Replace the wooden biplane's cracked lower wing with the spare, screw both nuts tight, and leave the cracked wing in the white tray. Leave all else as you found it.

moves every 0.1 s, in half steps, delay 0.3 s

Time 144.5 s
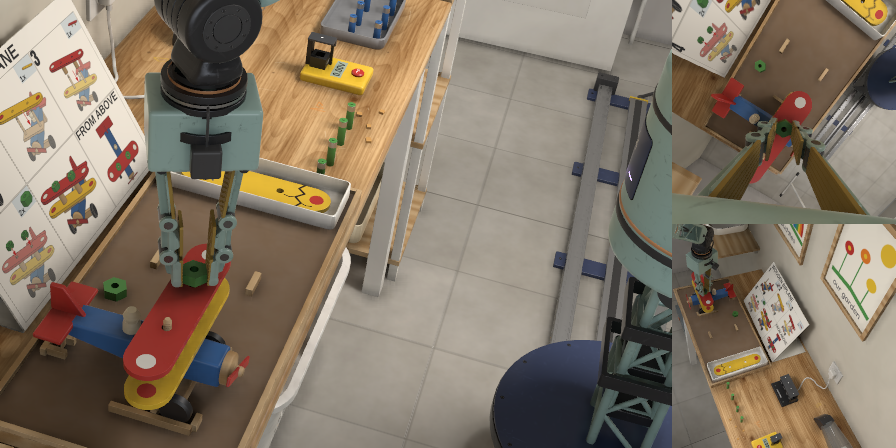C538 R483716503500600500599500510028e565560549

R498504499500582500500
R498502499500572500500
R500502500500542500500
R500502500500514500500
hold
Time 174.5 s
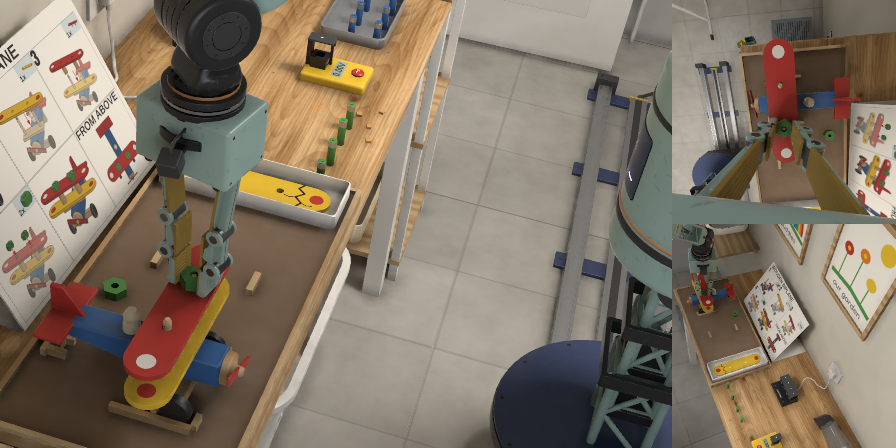C538 R483718503500600500416500555028e564561549

R500500500500582500500
R500500500500582500500
R500500500500582500500
R500500500500582500500
R500500500500582500500
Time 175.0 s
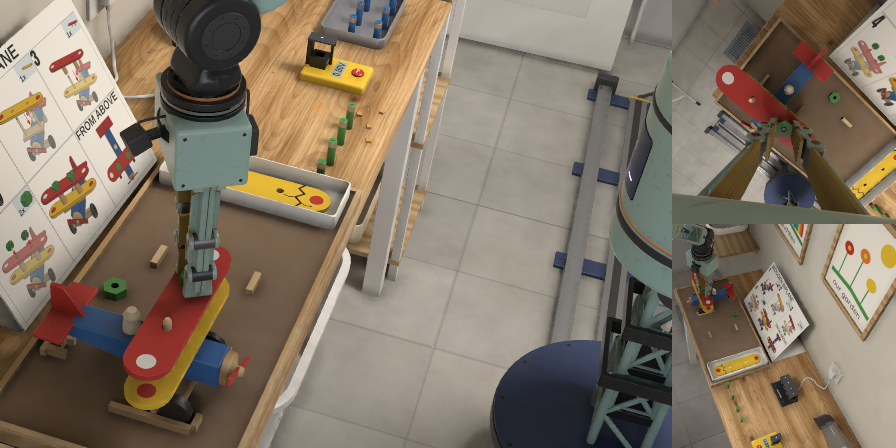C538 R483718503500600500478500597028e564561549

R500500500500582500500
R500500500500584500500
R500500500499584502500
R500500500499582502500
R500500500500582500500
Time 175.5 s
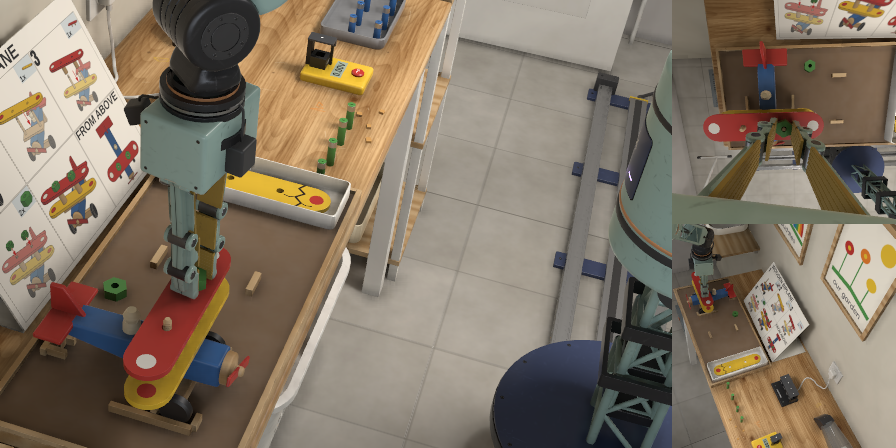C538 R483718503500600500551500586028e564561549

R500500500500582500500
R500500500500582500500
R500500500500582500500
R500500500500572500500
R500500500500542500500
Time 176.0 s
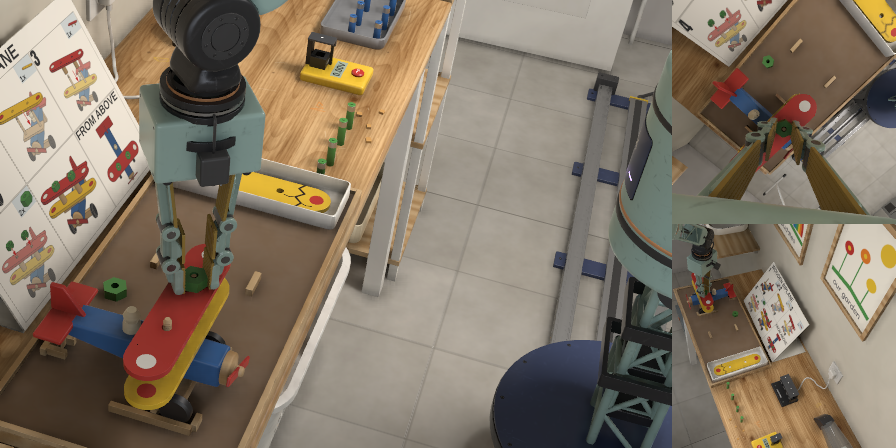C538 R483718503500600500596500527028e564561549

hold
hold
R500500500500516500500
R500500500500530500500
R500500500500538500500
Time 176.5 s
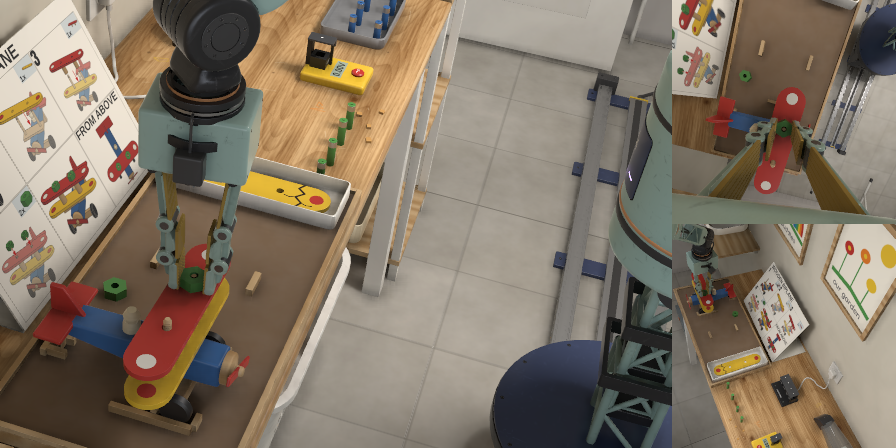C538 R483718503500600500599500486028e564561549

R500500500500538500500
R500500500500538500500
R500500500500538500500
R500500500500530500500
R500500500500494500500
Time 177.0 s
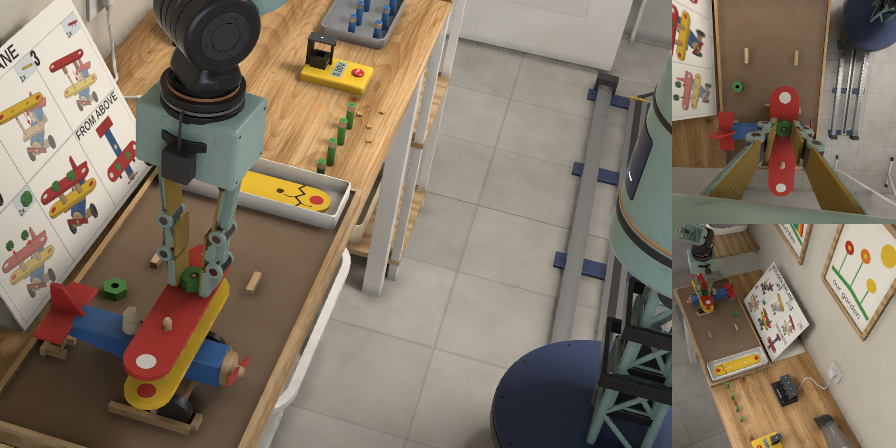C538 R483718503500600500591500459028e564561549

R501500503500484500500
R500500500
hold
hold
R500500500500498500517
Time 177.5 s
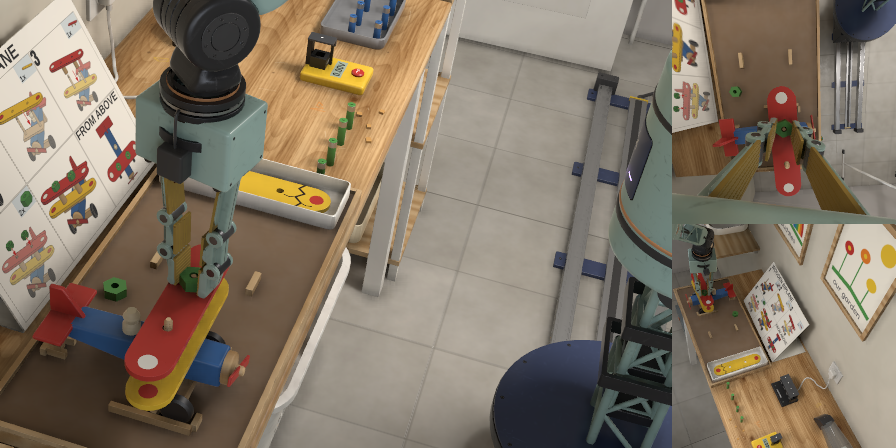C538 R483718503500600500588500453028e564561549

hold
hold
hold
R500496500
R500476500
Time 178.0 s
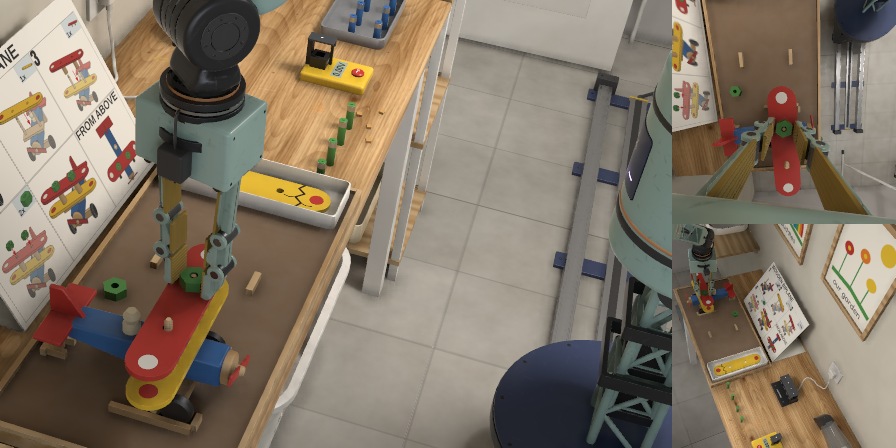C538 R483718503500600500589500454045e564561549

R499460502500494500500
R493460507500474500500
R482476517500454500500
R465492535501442498500
R450498551501440498500
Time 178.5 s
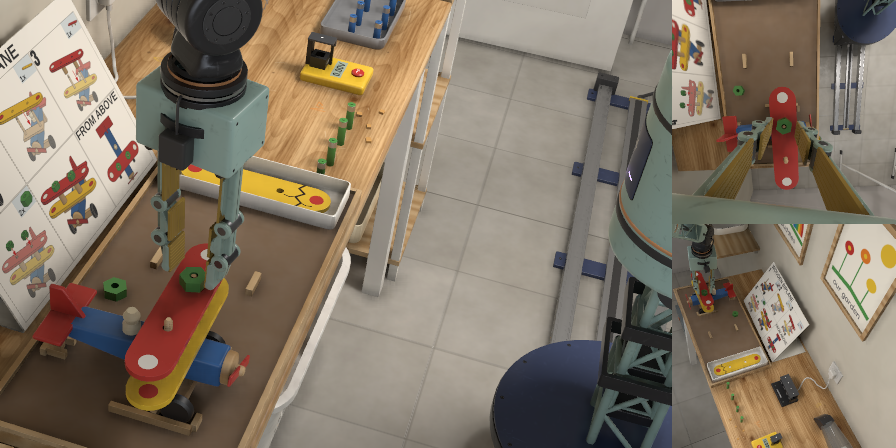C538 R483713503500600500590500457046e565559550

R437504564500442500500
R433510569500444500500
R437516564500444500500
R445524555500442500500
R453530546501440503500
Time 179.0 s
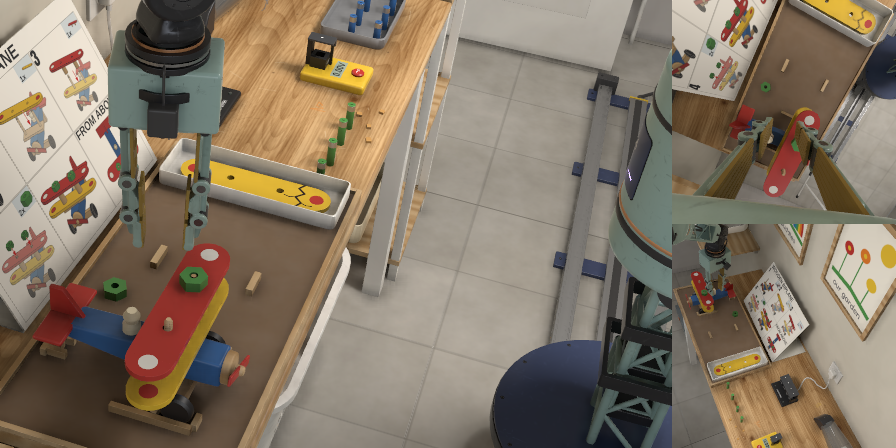C538 R471711515500600500600499508046e561561556

R462536540499438504500
R469548532501438503500
R476556525501438503500
R482566517501440503500
R488570511501440503500
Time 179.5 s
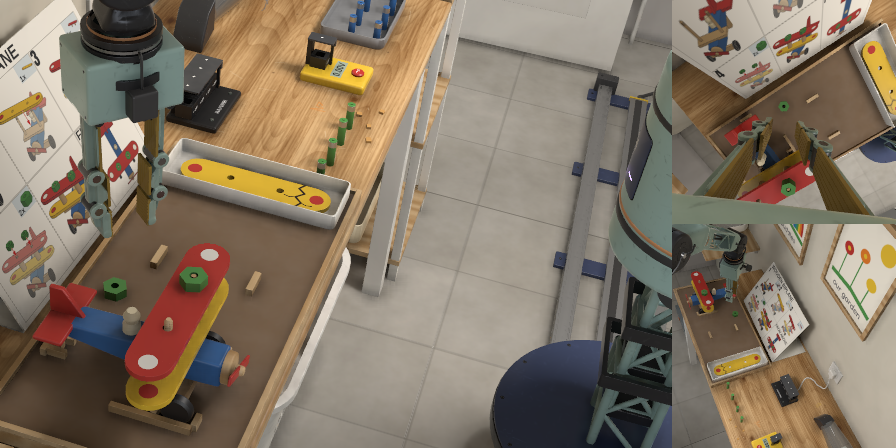C538 R459719527501600500581499559046e551569564

R494574506501442503500
R499570502499450502500
R500556500499468502500
R500538500501484503500
R503520499501494503500
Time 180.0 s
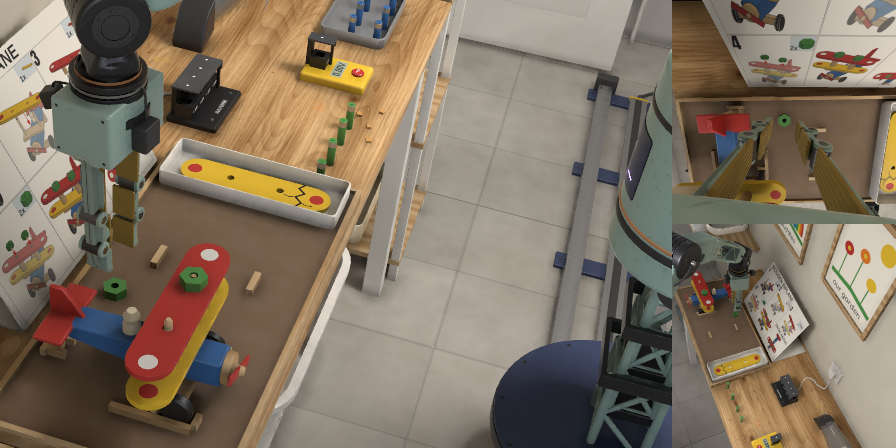C538 R455736531501600501538499593046e544581564

R501508498
hold
hold
R502512501
R503524499497502501500
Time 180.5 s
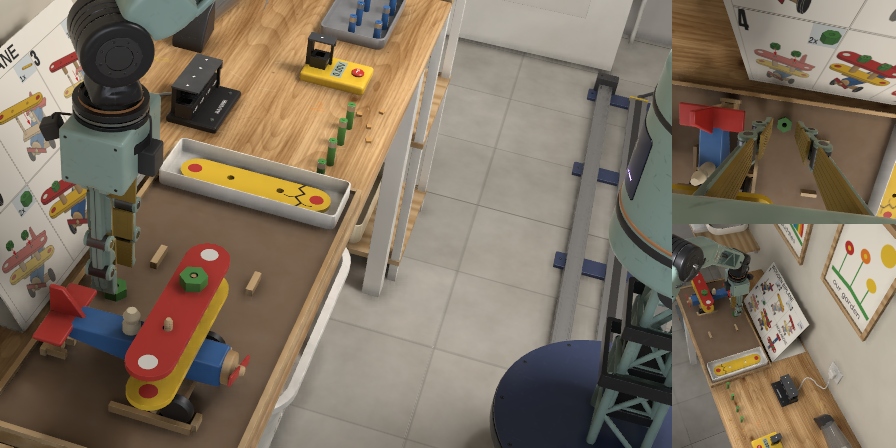C538 R455744531500600501527499596046e542586563

R503530499
R502524501
R502522501
R500522500
R500514500
hold
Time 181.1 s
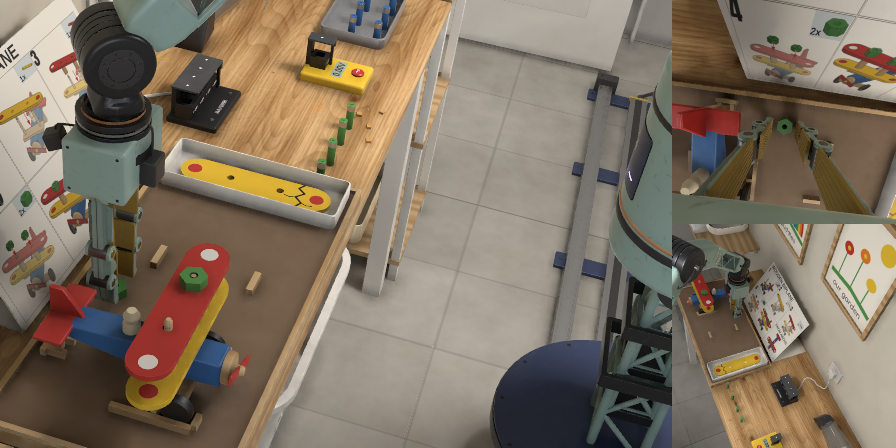C538 R456749531500600499528501596046e540588563

R500500500
R500500500500502500471
R500500500
hold
hold
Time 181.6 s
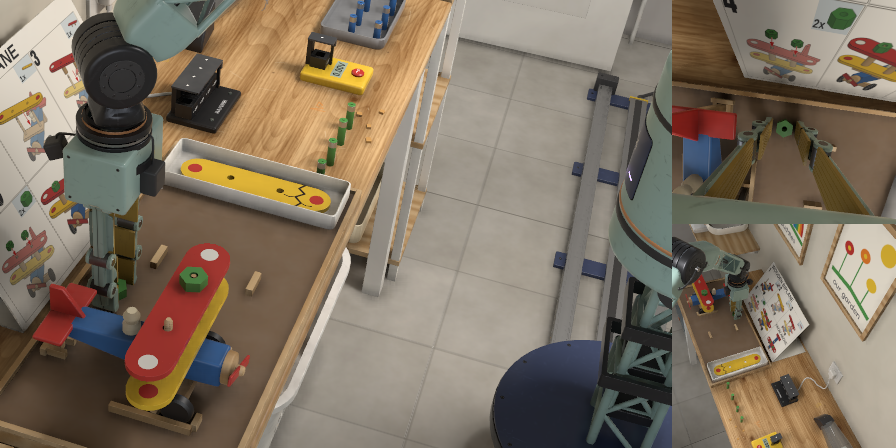C538 R456752531500600499528501596046e540590563

hold
hold
hold
hold
R500480500500498500500
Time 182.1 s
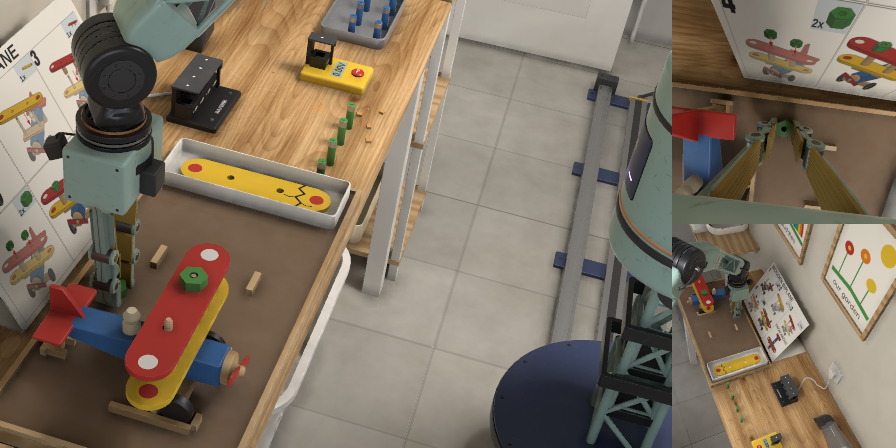C538 R456752531500600499529501596028e540590563

R500458500500492500500
R500442500500470500500
R500446500501450498500
R500446500501440498500
R502444501501438498500
R500444500501436498500
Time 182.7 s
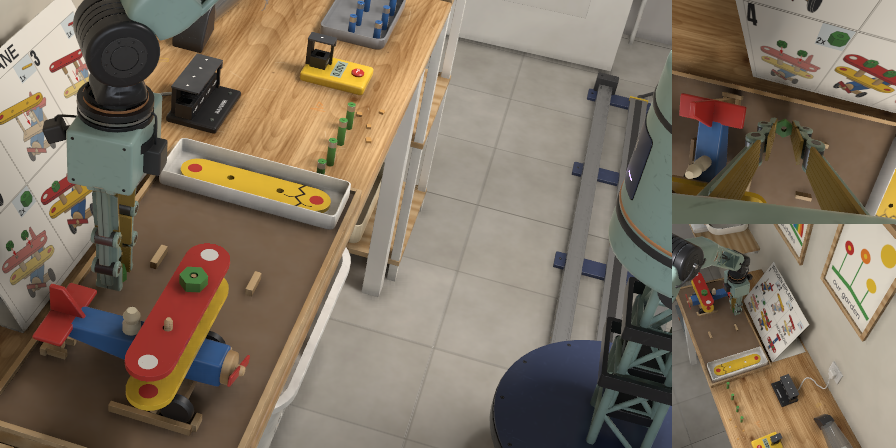C538 R456743531499600499514501599028e542585564

R500446500501436498500
R501448498500438500500
R503448495500438500500
R505450492500438500500
R505456489501436498500
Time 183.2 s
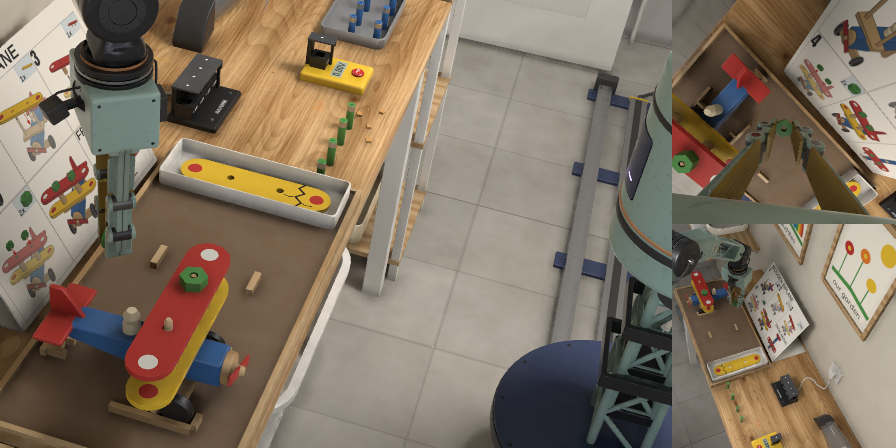C538 R456729531500600500457500590028e546577565

R509460487501436498500
R511464483501438498500
R511468479500438500500
R514470475500436500500
R517474470500436500500
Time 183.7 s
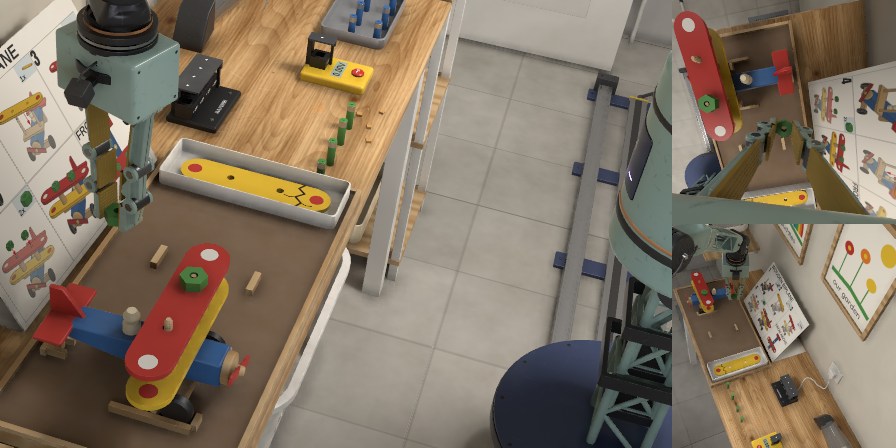C538 R457717528500600499415500552028e550569565

R519480467500438500500
R521482464501438498500
R522486462501438498500
R523488458500438500500
R526492453500438500500
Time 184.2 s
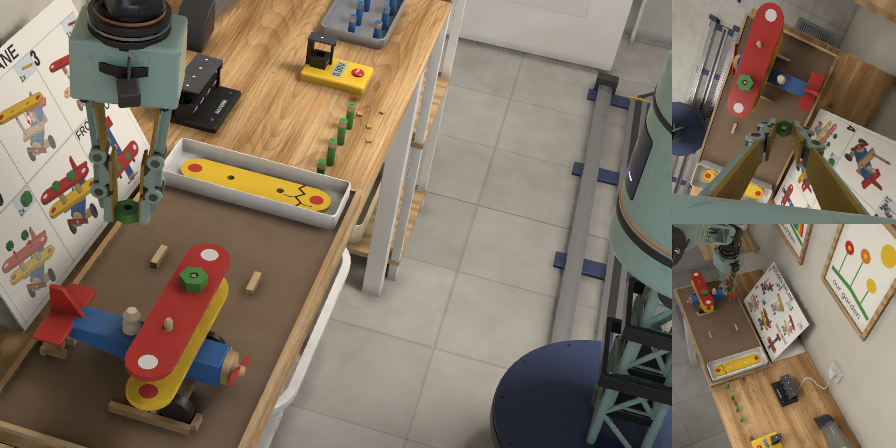C538 R462710521499600500400499496028e555565562

R529492452498436499500
R529496452498436499500
R529496452498438499500
R528494449500438500500
R533494443500438500500
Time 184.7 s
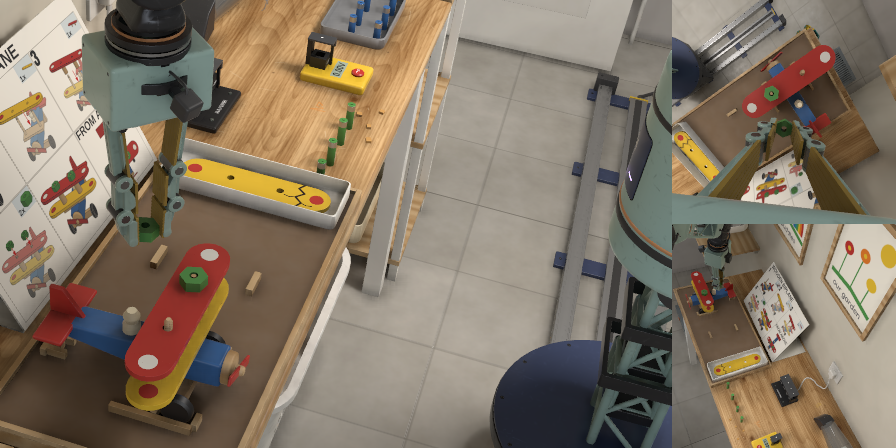C538 R468707509500600500419500441028e559563556

R538494434500438500500
R536498438498438499500
R531500446498436499500
R523504458498436499500
R519506467498438499500
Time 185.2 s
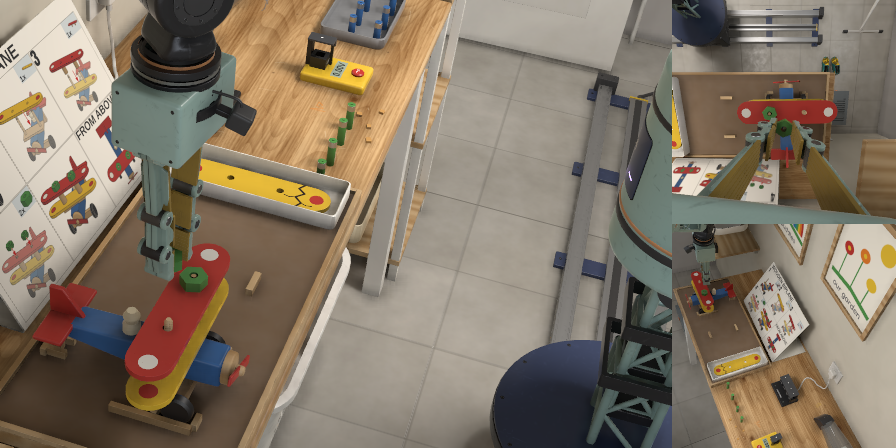C538 R477706494499600500464500407028e564561548

R513508477498442499500
R509510487498450499500
R504516493498466499500
R501518498499480502500
R499514502
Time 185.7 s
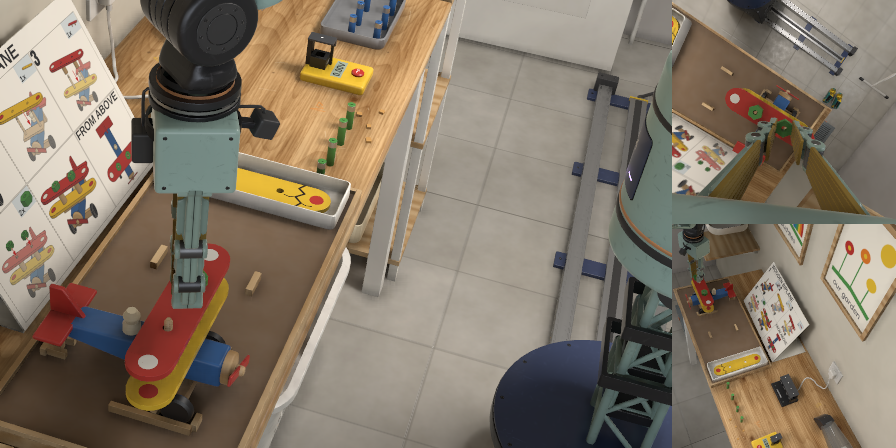C538 R482707485500600500520500402028e567563542

R500506500
R500500500500500500500
R500500500
hold
hold
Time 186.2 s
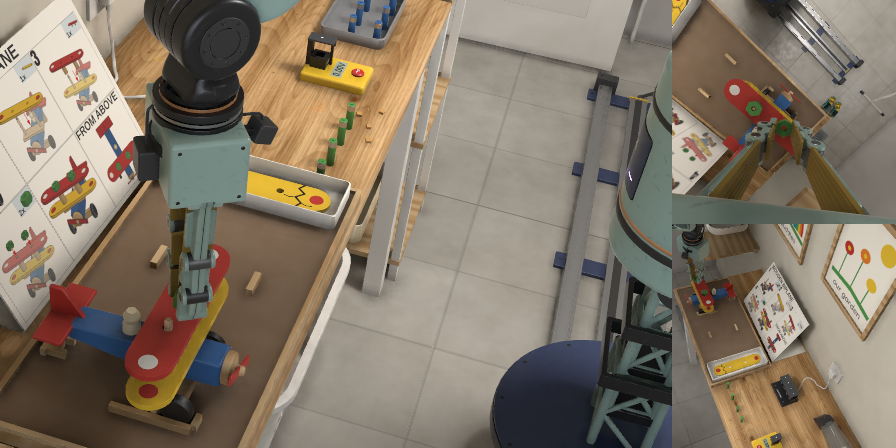C538 R483710485500600499532500405028e567564541

R489504495500498500500
R477510492
R475516491
R478518493
R486514496
R494514498
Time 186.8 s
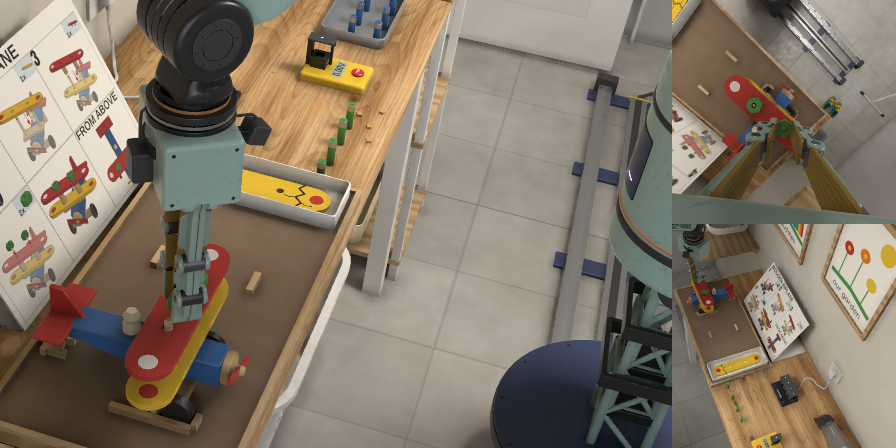C538 R481711484500600500533500406028e565566540

R500514500
R500510500
hold
R500502500501506498500
R500502500500534500500
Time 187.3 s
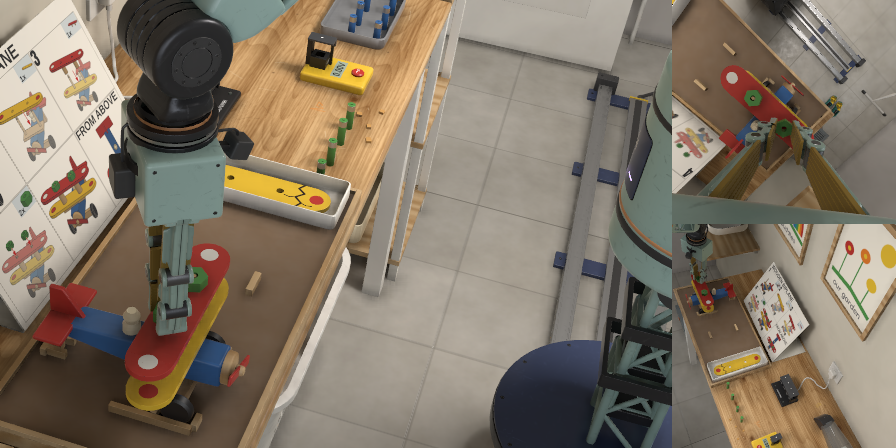C538 R477715483500600500533500406028e563571539

R500502500500564500500
R500502500500580500500
R500502500500582500500
R500502500500582500500
R500502500500582500500
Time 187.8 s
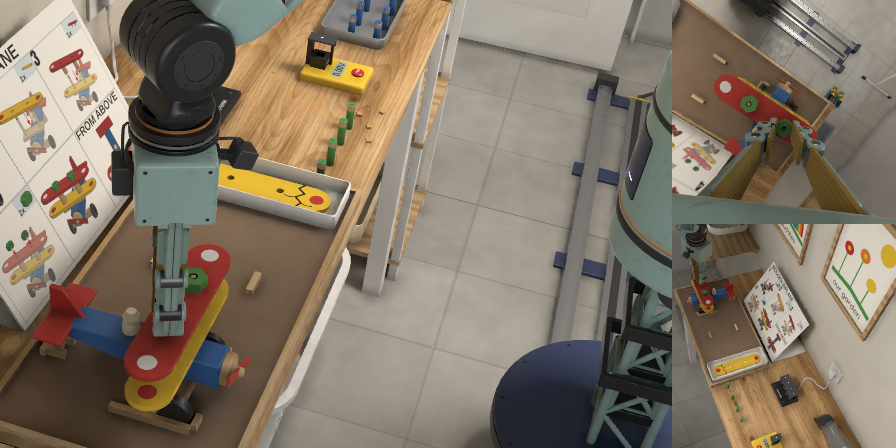C538 R477716483500600500510500401028e563571539

R499502502500582500500
R500502500500582500500
R500502500500584500500
R500502500500584500500
R499502502498582499500
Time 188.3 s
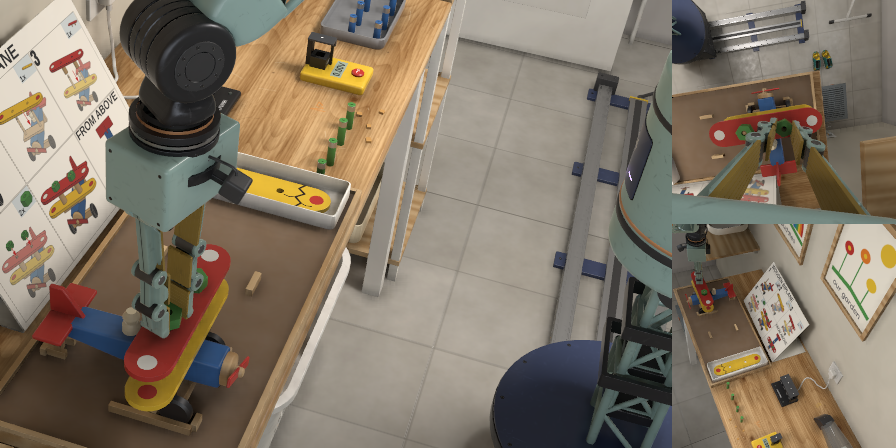C538 R477716483500600500439500421028e563571539

R499502502500582500500
R500502500500582500500
R500502500500582500500
R502502501500582500500
R500502500500582500500
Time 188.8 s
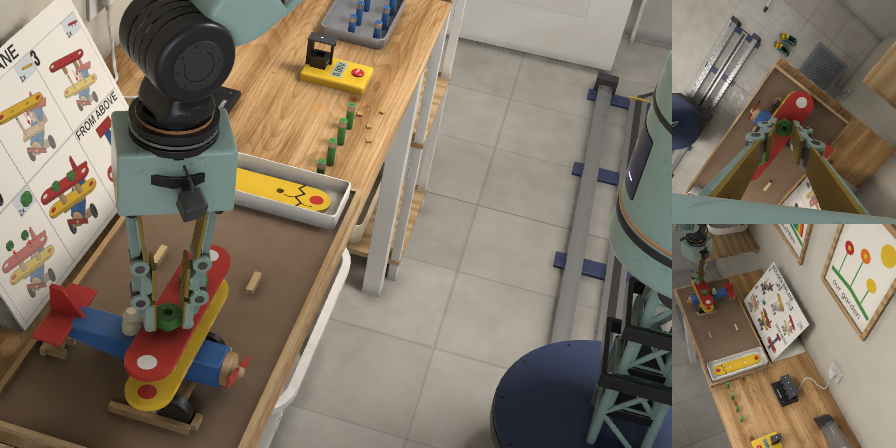C538 R478716483500600500401500485028e563571539

R502502501500582500500
R500502500500582500500
R502502501500582500500
R500502500500584500500
R502502501500582500500
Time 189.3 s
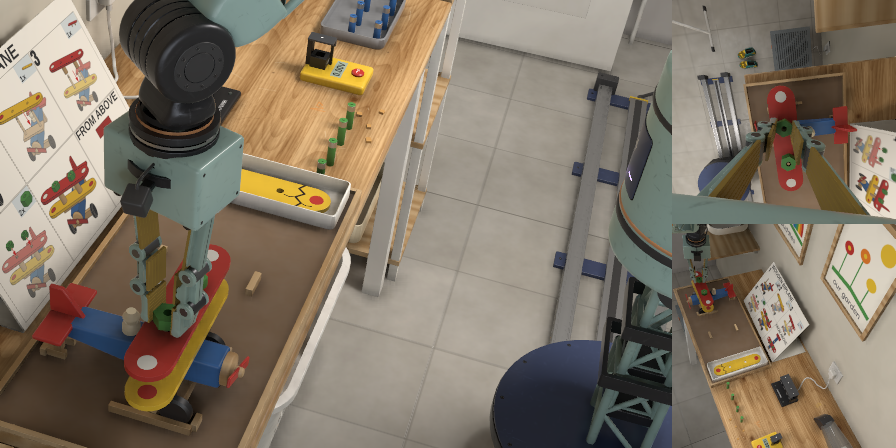C538 R478716483500600500418500558028e563571539

R500502500500582500500
R502502501500582500500
R500502500500582500500
R500502500500582500500
R500502500500582500500
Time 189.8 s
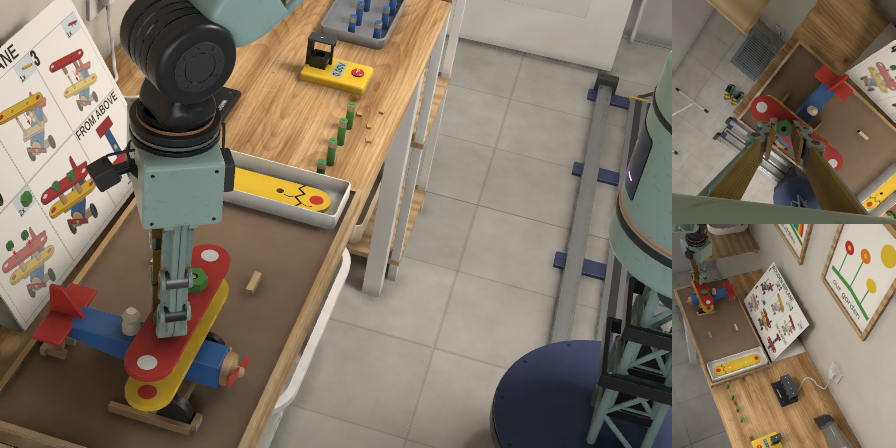C538 R478716483500600500480500598028e563571539

R500502500500582500500
R500502500500584500500
R500502500500584500500
R500502500500582500500
R500502500500582500500
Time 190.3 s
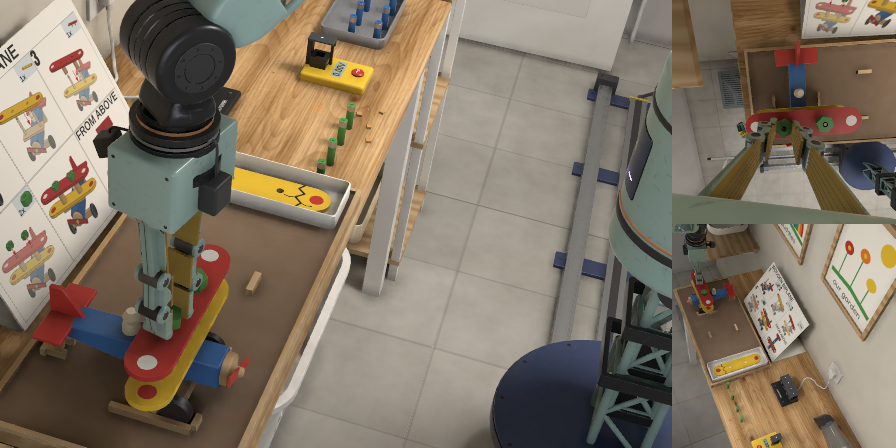C538 R478716483500600500553500585028e563571538

R500502500500582500500
R500502500500582500500
R500502500500582500500
R500502500500582500500
R500502500500582500500
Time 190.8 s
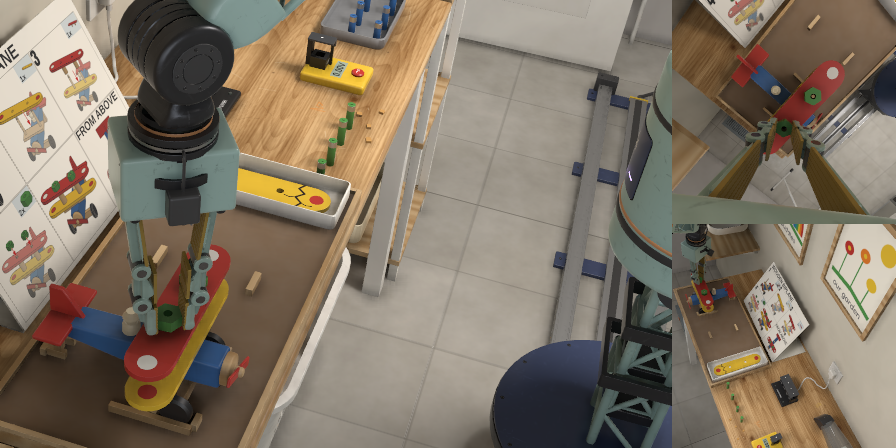C538 R478716483500600500597500524028e563572538

R500502500500582500500
R500502500500574500500
R500502500500542500500
R500502500500514500500
hold
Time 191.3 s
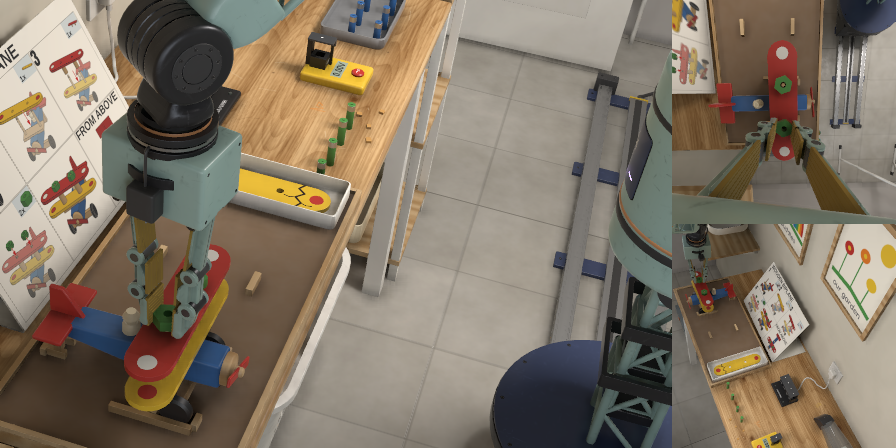C538 R477716483500600500587500451028e562572539

hold
R500502500500498500513
hold
hold
hold
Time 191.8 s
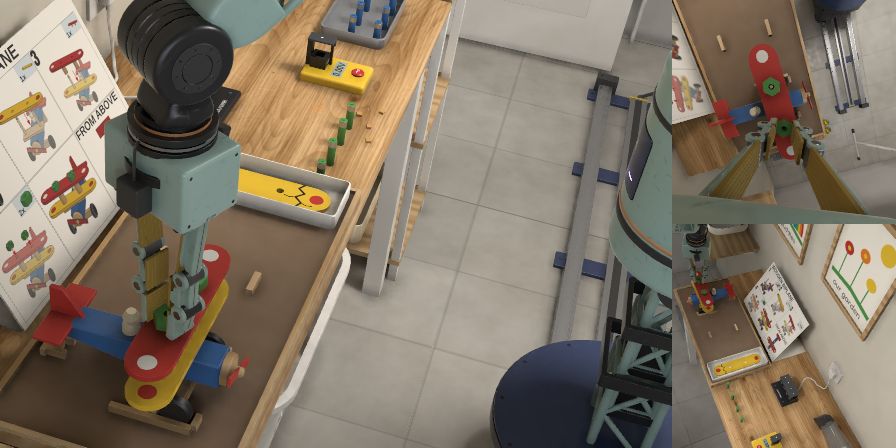C538 R477716483500600500576500434028e562572539

hold
hold
R500500500500490500500
R502500501500458500500
R502498501500430500500
R500498500499418502500
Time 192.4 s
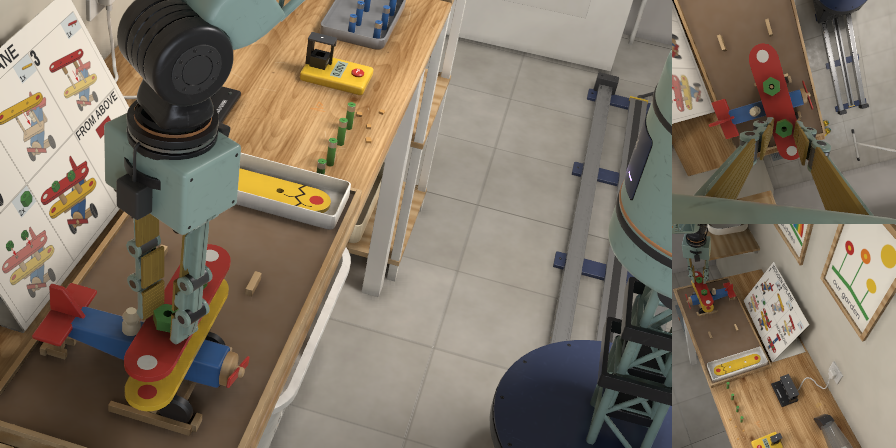C538 R477717483500600500576500435042e562572539

R500500500499416502500
R500500500500414500500
R500500500500416500500
R500500500500416500500
R500500500500416500500
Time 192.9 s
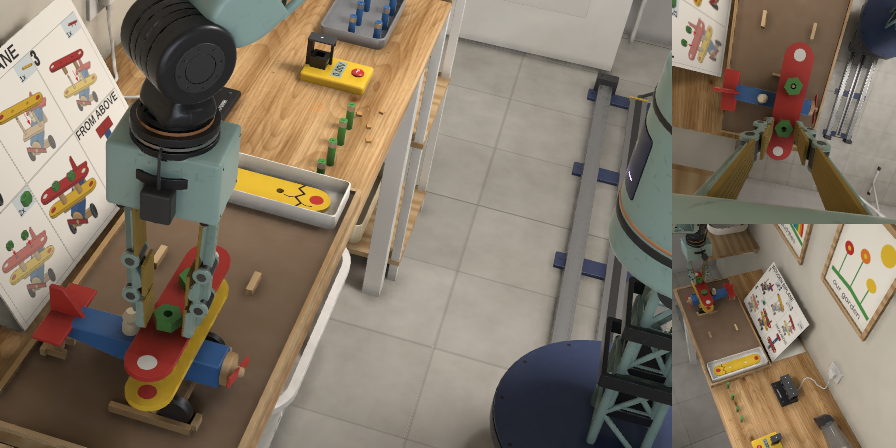C538 R478716483499600500599500488041e563571539

R500500500500416500500
R500500500500416500500
R500500500502416501500
R500500500502416501500
R500500500500416500500
